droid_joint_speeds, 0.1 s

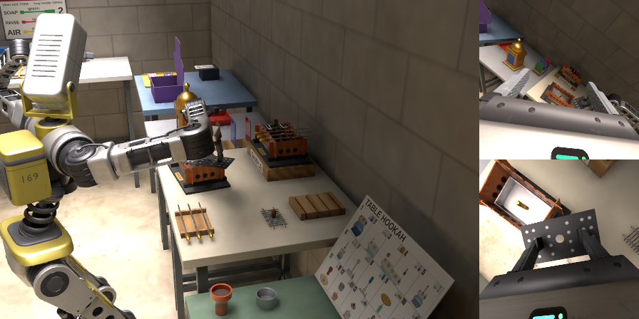R joints 106 37 -99 101 -90 67 31, 512 -92 999, 34 22 -91, 56 -83 0, 80. L joints 67 103 18 142 -74 83 71, 253 277 1300, 97 -5 -23, 2 -96 29, 110. Torso joints 378. Base. Camera -352 -1466 1705, 54 74 -41, 81 -59 -1

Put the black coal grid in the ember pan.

[0.10, -0.52, -0.02, -0.11, -0.23, 0.20, 1.20, 0.37, 0.00, 0.00, 0.00, 0.01, 0.00, -0.01, 0.01, 0.00, 0.003, 0.000, 0.000, 0.00]
